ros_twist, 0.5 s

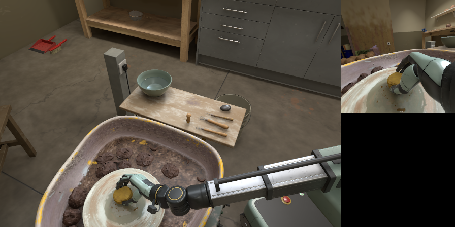R 344 813 -3, 16 72 -68, 94 10 32, 45, tips 16 16 125, 21 76 125, 4 77 125, -13 72 122. Camera -78 778 794, 67 -24 -70, -34 -94 0

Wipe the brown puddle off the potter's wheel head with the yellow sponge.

twist: {linear: {x: -0.101, y: 0.024, z: 0.000}, angular: {x: 0.00, y: 0.00, z: 0.00}}
gripper: {position: 0.030}
thumb: {thumb_x: 0.000, thumb_y: 0.000, thumb_z: 0.000}
index: {index_x: 0.000, index_y: 0.000, index_z: 0.000}
middle: {middle_x: 0.000, middle_y: 0.000, middle_z: 0.000}
ring: {ring_x: 0.000, ring_y: 0.000, ring_z: 0.000}
